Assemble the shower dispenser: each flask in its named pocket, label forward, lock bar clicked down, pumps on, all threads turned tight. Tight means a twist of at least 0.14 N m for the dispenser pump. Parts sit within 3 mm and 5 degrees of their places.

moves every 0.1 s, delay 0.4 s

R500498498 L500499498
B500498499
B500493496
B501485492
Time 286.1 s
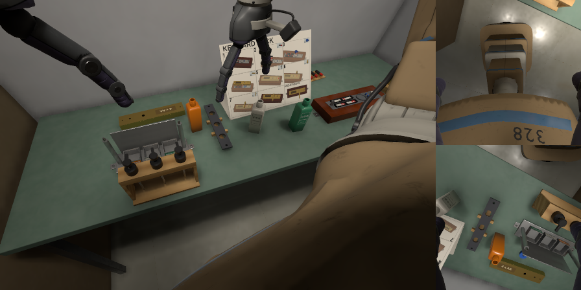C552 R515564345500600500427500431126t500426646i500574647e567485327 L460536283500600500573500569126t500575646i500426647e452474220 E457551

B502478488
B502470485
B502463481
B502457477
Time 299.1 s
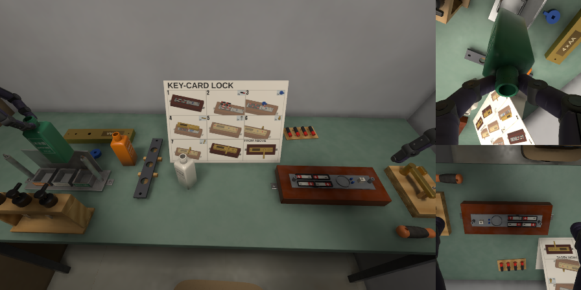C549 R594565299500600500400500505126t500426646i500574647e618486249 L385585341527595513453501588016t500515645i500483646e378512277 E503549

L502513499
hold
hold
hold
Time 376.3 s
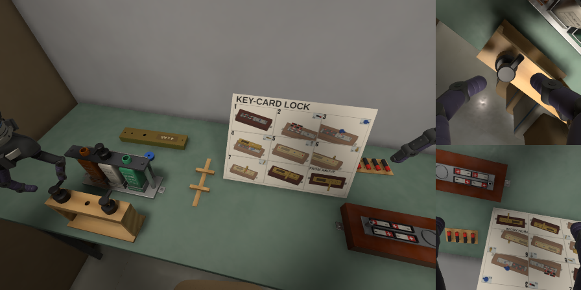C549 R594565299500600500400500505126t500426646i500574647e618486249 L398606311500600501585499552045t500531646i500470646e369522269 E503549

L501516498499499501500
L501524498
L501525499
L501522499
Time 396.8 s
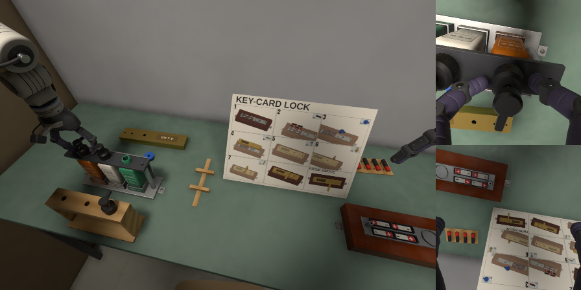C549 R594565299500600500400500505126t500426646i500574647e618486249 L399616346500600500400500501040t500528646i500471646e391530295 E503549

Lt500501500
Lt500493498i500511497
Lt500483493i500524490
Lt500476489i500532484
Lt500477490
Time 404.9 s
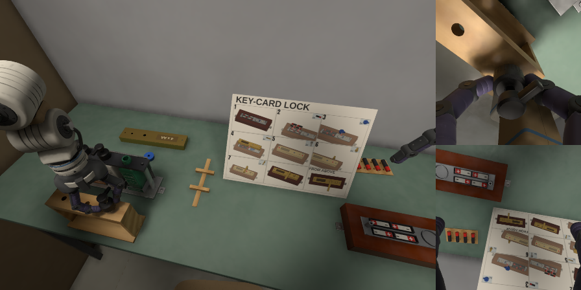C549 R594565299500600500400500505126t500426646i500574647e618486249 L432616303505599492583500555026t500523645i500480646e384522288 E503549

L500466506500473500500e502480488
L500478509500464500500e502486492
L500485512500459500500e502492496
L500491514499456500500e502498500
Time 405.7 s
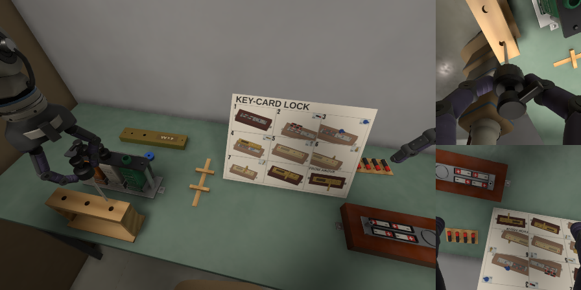C549 R594565299500600500400500505126t500426646i500574647e618486249 L432585308509599495549500587026t500522645i500480646e384503278 E503549

L501497516500457501500
L501497516500457501500e510496507
L501496516501456500500e513491505
L501496516501456500500e513493506
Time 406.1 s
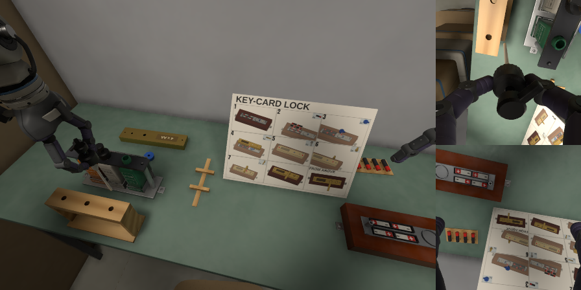C549 R594565299500600500400500505126t500426646i500574647e618486249 L432583315510599501489501599026t500522645i500480646e385504279 E503549

L501496516501457500500e514497509
L501497516500457500500e515500512
L501497516500456500500e518496511
L501497516500457500500e520494510
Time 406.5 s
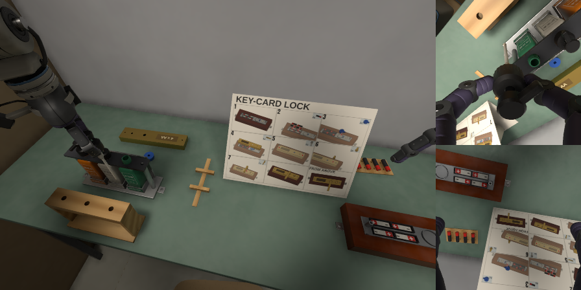C549 R594565299500600500400500505126t500426646i500574647e618486249 L432583322507600506433500574026t500522645i500480646e388502281 E503549

L501496516501458500500e521496511
L501497515501459500500e520499512
L501497514500462500500e522497510
L500498511500469500500e520497508
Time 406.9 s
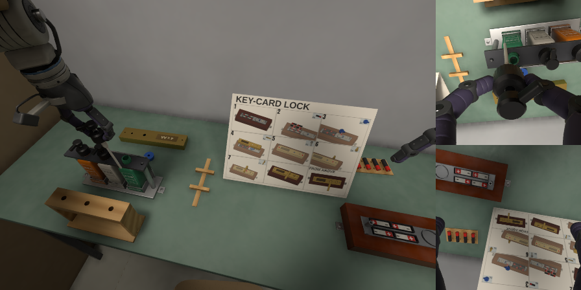C549 R594565299500600500400500505126t500426646i500574647e618486249 L433582329502600509402500521026t500522645i500480646e394501285 E503549

L500498507501479500500
L500498503501489500500
hold
hold
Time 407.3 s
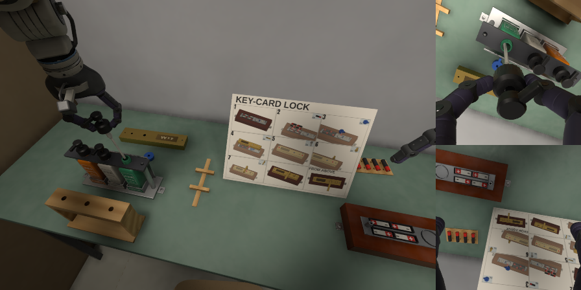C549 R593565299500600500400500505126t500426646i500574647e618486249 L433581336496600508407499463026t500522645i500480646e402499289 E503549

hold
hold
L499503499499508502500
L499509499498515503500
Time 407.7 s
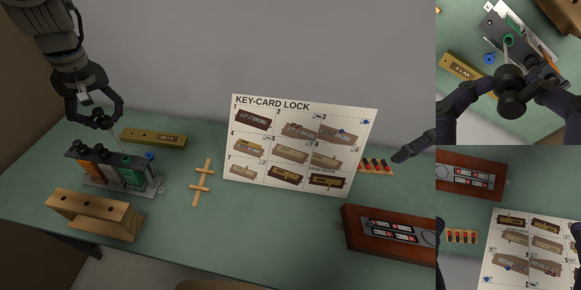C549 R593565299500600500400500505126t500426646i500574647e618486249 L433581339494600508416500445026t500522645i500480646e405499290 E503549

L500519499498514503500
L499527498499509502500
L499532498500505501500
L499534498
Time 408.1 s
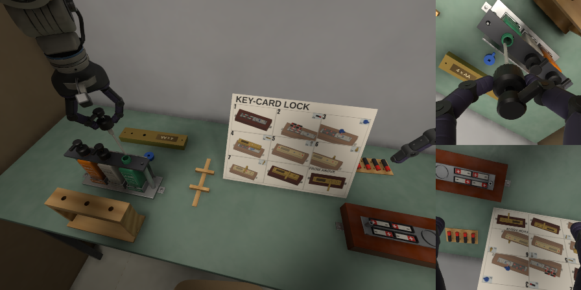C549 R593565299500600500400500505126t500426646i500574647e618486249 L433582339493599507412498452026t500522645i500480646e406499290 E503549

L499535498500500500500
L500532498
L500528498
L500522498
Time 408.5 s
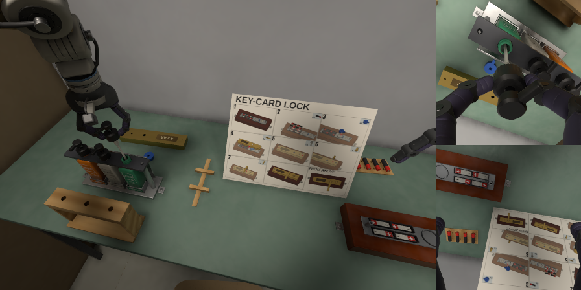C549 R593565299500600500400500505126t500426646i500574647e618486249 L433594339491599507407495463026t500522645i500480646e406504294 E503549

L499517499
L499515499
L499515498
L500514498
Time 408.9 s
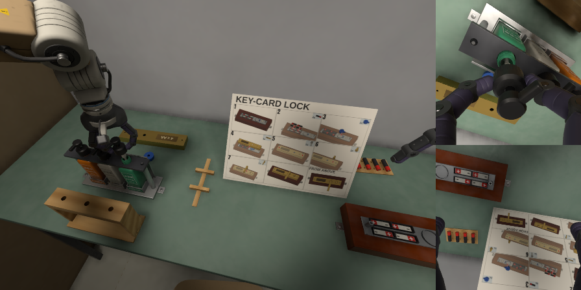C549 R593565299500600500400500505126t500426646i500574647e618486249 L433607338491599506408494462026t500522645i500480646e406512297 E503549

L500508499
hold
hold
hold
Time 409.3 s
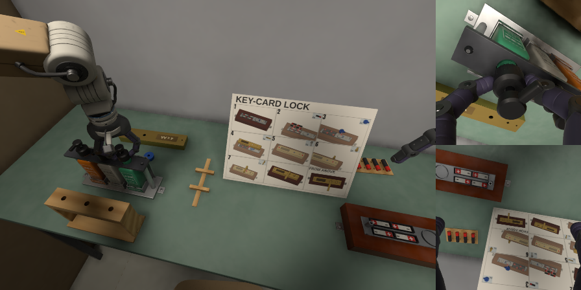C549 R593565299500600500400500505126t500426646i500574647e618486249 L433614338491599507407494462026t500522645i500480646e406517299 E503549

L499500499500504500500t500477491i500530487
L499500498500511500500t500477490i500531486e497504500
L499500498500530500500e490507498
L499500498500548500500
L498500498500559499500e484504494
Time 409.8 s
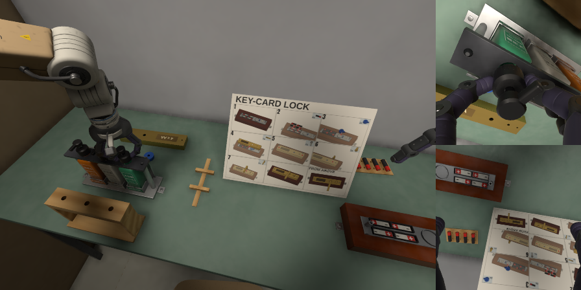C549 R593565299500600500400500505126t500426646i500574647e617486249 L433615339491599507407495462026t500522645i500480646e406518300 E503549

L498500498500561499500
L499500498501562500500e487505495
L499500498501562500500
L499500499500563500500e491506497
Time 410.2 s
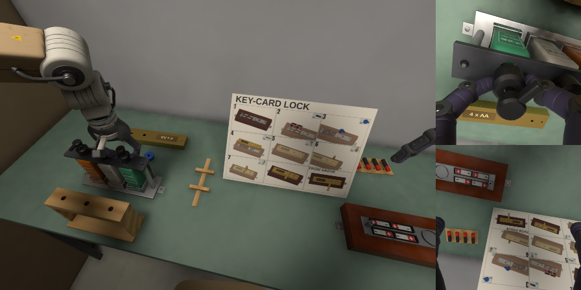C549 R593565299500600500400500505126t500426646i500574647e617486249 L433615339494599509400494500026t500522645i500480646e402519299 E503549

L498500499500562500500
L499500499500562500500e499506501
L499500499500562500500
L499500499500563500500e508505506
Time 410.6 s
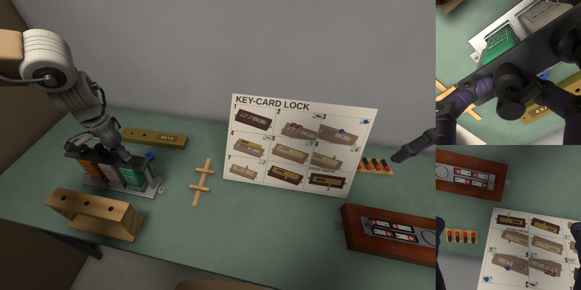C549 R593565299500600500400500505126t500426646i500574647e618486249 L433615338504599511435494576026t500522645i500479646e397520296 E503549

L499500499500562500500e510505507
L499500499500562500500
L499501499500557500500e517504509
L499500498500538500500
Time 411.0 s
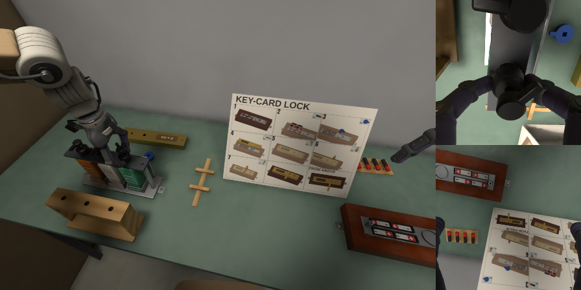C549 R593565299500600500400500505126t500426646i500574647e618486249 L433615338510599503515495599026t500522645i500479646e396521296 E503549

L499500498
hold
hold
L499500498t500482493i500525490
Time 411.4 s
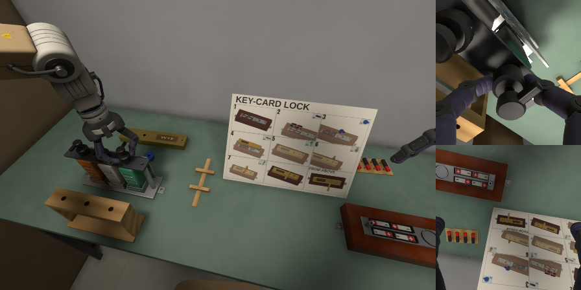C549 R593565299500600500400500505126t500426646i500574647e618486249 L432615339509599495584495554026t500522645i500479646e400522299 E503549

Lt500494498i500509498
Lt500501500i500499500
Lt500503500i500497500
Lt500503500i500496500
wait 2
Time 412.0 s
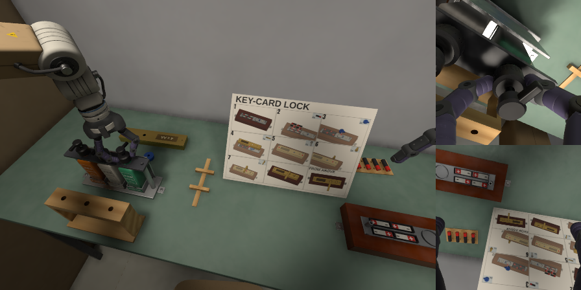C549 R593565299500600500400500505126t500426646i500574647e618486249 L432615338509599493591495541028t500523645i500479646e401522299 E503549

Li500498500
L500498499500497500500t500501500i500498500
L500499498500478500500t500501501
L500499498501457501500t500501501i500498501
L499499498501445501500t500501501
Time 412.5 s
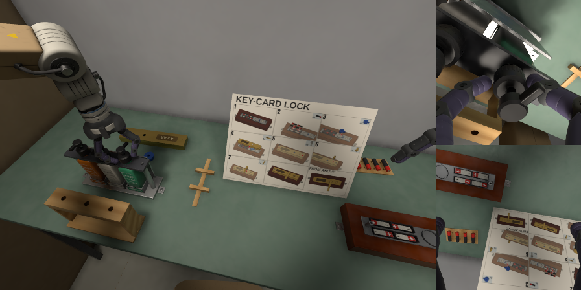C549 R593565299500600500400500505126t500426646i500574647e618486249 L432615338509599493591495542035t500527645i500475646e401522299 E503549

L499498498500443501500t500501500i500499500
L500498498499442501500
L500499498499443502500
L501499498499443502500e503501502
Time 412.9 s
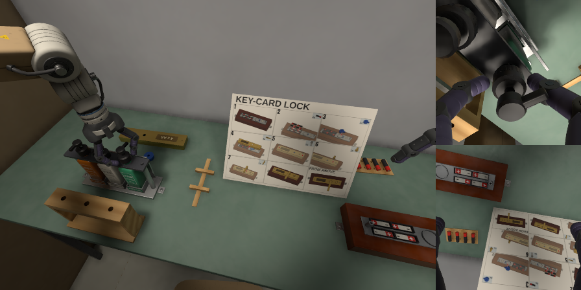C549 R593565299500600500400500505126t500426646i500574647e618486249 L433615338510600498568495573039t500528646i500472647e398524298 E503549

L501499498499443501500
L501498499499443501500e507494503
L500499499499442501500
L500498499499442500500e512493505
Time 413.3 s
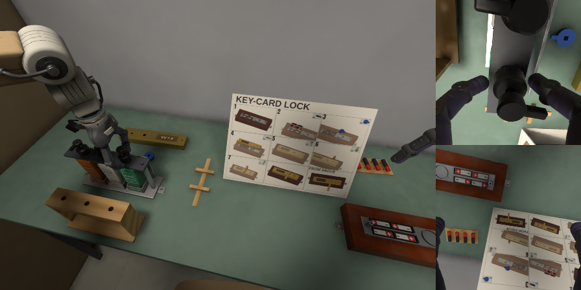C549 R594565299500600500400500505126t500426646i500574647e618486249 L432615338507600504492497600040t500529646i500472646e395528297 E503549

L500499498498442500500
L500498499498442500500e512495505
L500499499498443500500e512497505
L500498499499442499500e509495503
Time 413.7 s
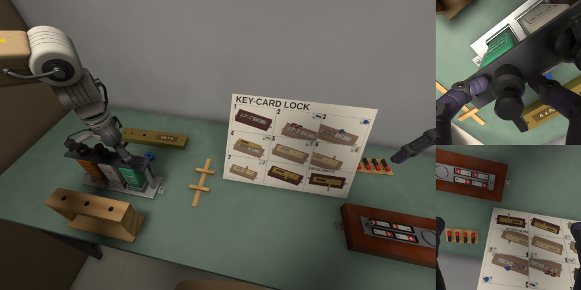C549 R593565299500600500400500505126t500426646i500574647e618486249 L433615338501600506423497564040t500529646i500472646e397527298 E503549

L500499499499443499500
L499499499499441499500e504501502
L499499499500442499500
L500498499500442499500e502500501
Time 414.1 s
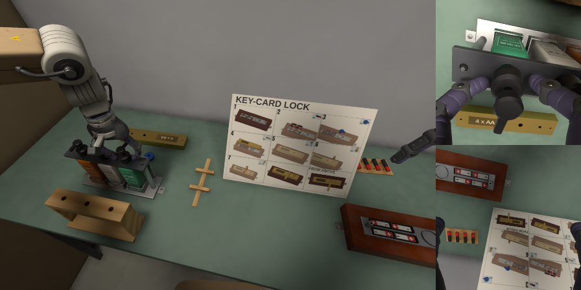C549 R593565299500600500400500505126t500426646i500574647e618486249 L433615338497600503401498488040t500529646i500472646e401525299 E503549

L500499498500443498500e500500500
L500498499501443498500
L499499499501446499500
L499499499500464499500
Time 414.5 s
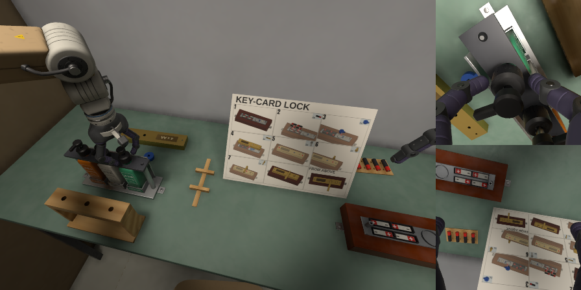C549 R593565299500600500400500505126t500426646i500574647e618486249 L433615338498600500442499418040t500529646i500472646e402525300 E503549

hold
L500498498500498500500
hold
hold
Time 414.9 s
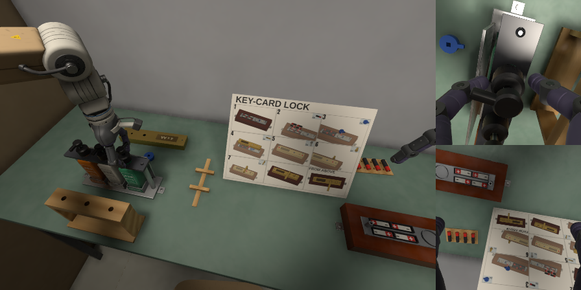C549 R593565299500600500400500505126t500426646i500574647e618486249 L433615338500600500515500401040t500529646i500472646e401527300 E503549

Lt500495500i500504500
L499499499
Lt500495500i500504500
Lt500495500i500504500
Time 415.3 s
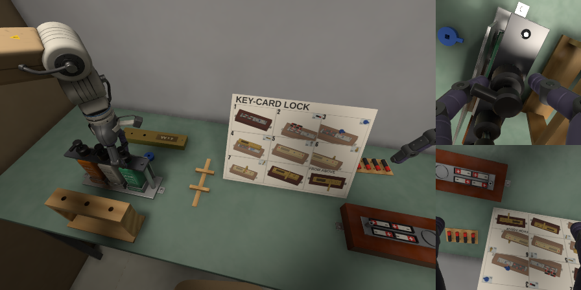C549 R593565299500600500400500505126t500426646i500574647e618486249 L433615338500600500520500402040t500529646i500472646e400528300 E503549

Lt500495500i500504500
Lt500496499i500506499
Lt500488495i500520493
Lt500479491i500531486
L500499499500504500500t500477490i500534484
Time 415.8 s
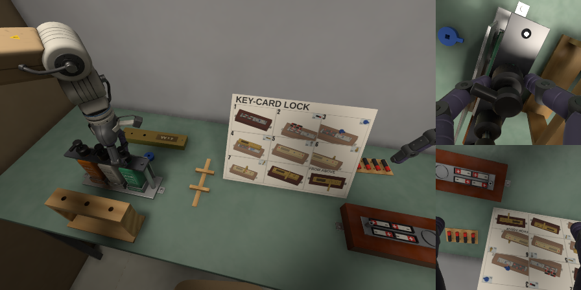C549 R593565299500600500400500505126t500426646i500574647e618486249 L433615338500600500520500402030t500523646i500476647e400528300 E503549

L500499499500524500500t500477490i500534484
L500499499500546500500e506491501
L500499498501559500500t500483493i500526490
L500499498500560500500t500482493i500527489
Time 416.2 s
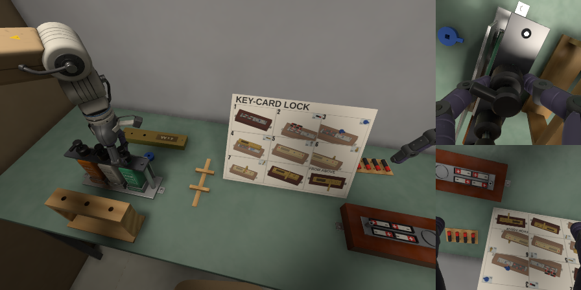C549 R593565299500600500400500505126t500426646i500574647e618486249 L433615338500600500520500402026t500521646i500478646e400528300 E503549

L500499498500562500500t500484494i500524491
L500499499500561499500t500481493i500527489e506490500
L500499498500561499500t500479491i500531486
L500499498500562500500t500477490i500534484e504497501
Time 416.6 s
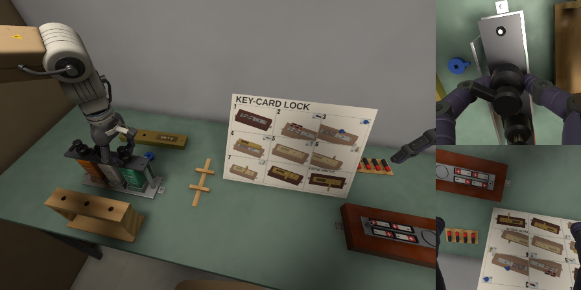C549 R593565299500600500400500505126t500426646i500574647e618486249 L433615338500600500456500410026t500521646i500478646e401525300 E503549

L500499499500562500500e502504502
L499499499500562500500
L499499498501562500500e501502501
L499499498501562500500
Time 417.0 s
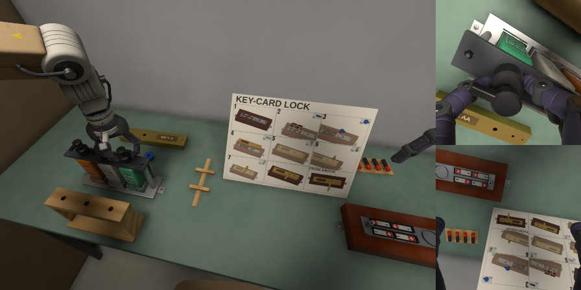C549 R593565299500600500400500505126t500426646i500574647e618486249 L433615338500600500403500474026t500521646i500478646e403521299 E503549

L499499498500561500500e501502501
L500498498500561500500
L499499498500560500500e502501501
L499499498500562500500
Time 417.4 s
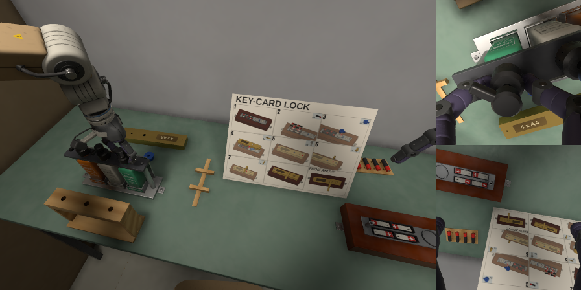C549 R593565299500600500400500505126t500426646i500574647e618486249 L433616338500600500419500558026t500521645i500478646e403521299 E503549

L499499499500561500500e502501501
L499499499501562500500e502504502
L499499499501561500500
L499499499500561500500e502501501
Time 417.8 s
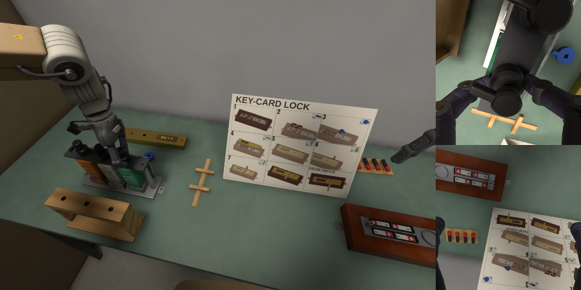C549 R593565299500600500400500505126t500426646i500574647e618486249 L433616338500600500491500600026t500521645i500478646e403521299 E503549

L499499499500561500500
L499499499500562500500e501503501
L499498499500561500500
L499499499500561499500e501502501
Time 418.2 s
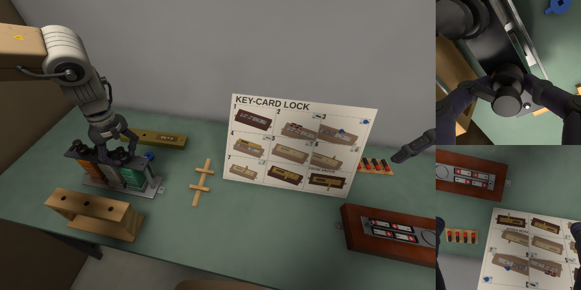C549 R593565299500600500400500505126t500426646i500574647e618486249 L433616338500600500570500571026t500521645i500478646e403521299 E503549

L500499499500561499500
L500499499500558500500
L500498499501537500500
L500498499500516500500
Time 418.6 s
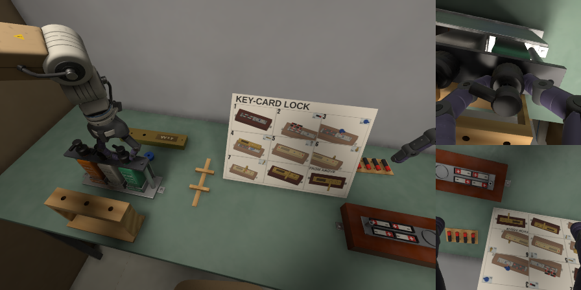C549 R593565299500600500400500505126t500426646i500574647e618486249 L433616338500600500600500492026t500521645i500478646e403521299 E503549

Lt500480492i500530487
Lt500486495i500521492
Lt500492497i500512496
Lt500497499i500505499
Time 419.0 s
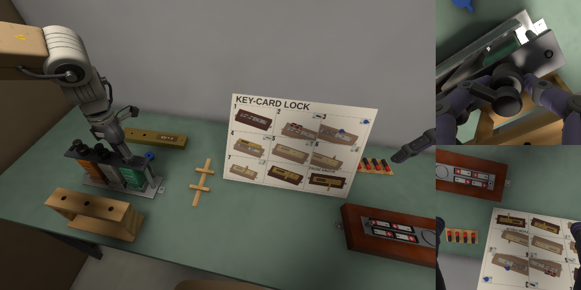C549 R593565299500600500400500505126t500426646i500574647e618486249 L433616338500600500574500433026t500521645i500478646e404519299 E503549

Lt500501500i500499500
Lt500502500i500497500
Lt500504500i500496500
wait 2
Lt500502500
L500499498500496500500i500499500
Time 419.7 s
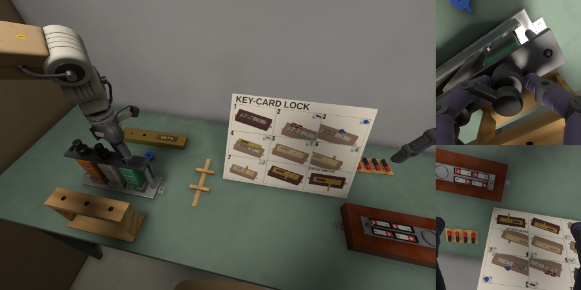C549 R593565299500600500400500505126t500426646i500574647e618486249 L433616338500600499574500432032t500524646i500476646e404519299 E503549

L500499498500477500500
L499499499500456500500i500499500
L499499499500444500500
L500499499501442500500
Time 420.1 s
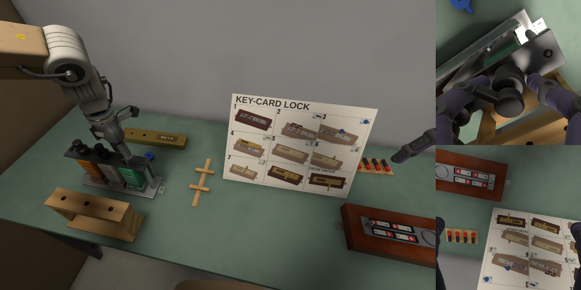C549 R593565299500600500400500505126t500426646i500574647e618486249 L433616338500600499574500433038t500527646i500473646e404519299 E503549

L500499498501440500500
L499499498500442500500
L499499499499441500500
L500499499500440500500e503503502
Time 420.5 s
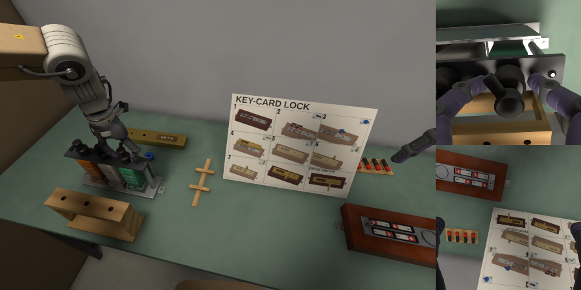C549 R593565299500600500400500505126t500426646i500574647e618486249 L433616338500600499599500489039t500528646i500472646e403522299 E503549

L500499499500441500500
L500498498500442500500e503499501
L500499498500442500500
L500499498500442500500e503498501
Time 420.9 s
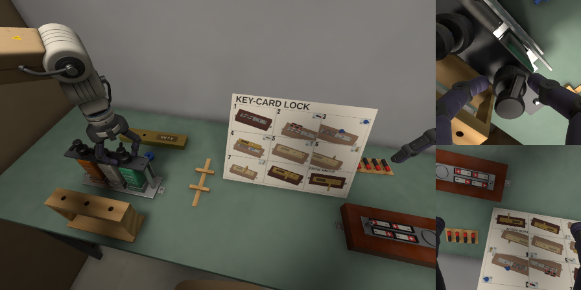C549 R593565299500600500400500505126t500426646i500574647e618486249 L433616338500600500575500566039t500528646i500472646e401526300 E503549

L500499499500441500500
L500498499500441500500e505498502
L499499498500440500500
L499498499500441500500e502501501
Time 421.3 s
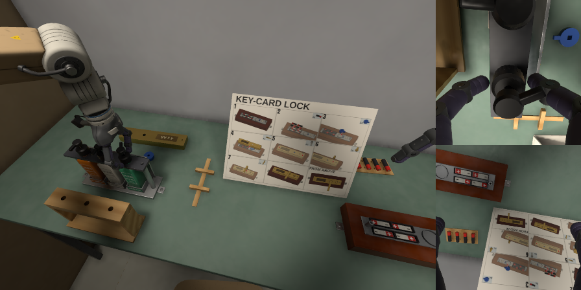C549 R593565299500600500400500505126t500426646i500574647e618486249 L433616338500600500502500600039t500528646i500472646e401526300 E503549

L499499499500442500500e502501501
L500499499500442500500e505499502
L500499498500442500500
L500498498500445500500e502501501
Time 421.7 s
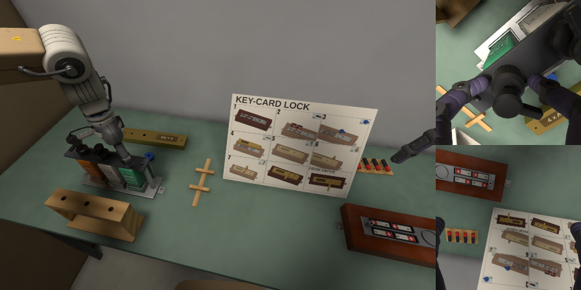C549 R593565299500600500400500505126t500426646i500574647e618486249 L433616338500600500427500568039t500528646i500472646e401526300 E503549

L499499498500465500500
L500499499500486500500
hold
hold
